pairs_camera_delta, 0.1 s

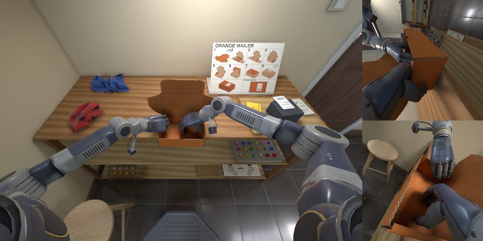R 45 61 720, 0 60 80, -99 -12 9, 45, tips 15 17 125, 21 76 125, 4 76 125, -12 77 122, -28 80 109. L -105 22 722, 2 -11 99, -100 -3 1, 5, tips 17 -42 121, 20 -62 123, 4 -62 124, -12 -61 121, -27 -64 109. Base. Head 0 50. Camera 1410, 0 -64 -77

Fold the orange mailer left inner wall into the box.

R: position x=+3 y=+15 z=+14 rotation rx=-0.2 ry=-0.6 rz=+0.4 grip=-1 thumb thumb_x=+5 thumb_y=+1 thumb_z=+1 index index_x=+0 index_y=+1 index_z=+0 middle middle_x=+0 middle_y=+0 middle_z=+0 ring ring_x=+0 ring_y=+0 ring_z=+0 little little_x=+0 little_y=-1 little_z=+0 | L: position x=+1 y=+1 z=+2 rotation rx=+0.0 ry=+0.1 rz=-0.4 grip=-5 thumb thumb_x=+2 thumb_y=-23 thumb_z=-13 index index_x=+0 index_y=+10 index_z=-4 middle middle_x=+0 middle_y=+11 middle_z=-4 ring ring_x=+0 ring_y=+4 ring_z=-2 little little_x=-1 little_y=+1 little_z=+0 | base forward=+0 left=+0 turn_left=+0.0
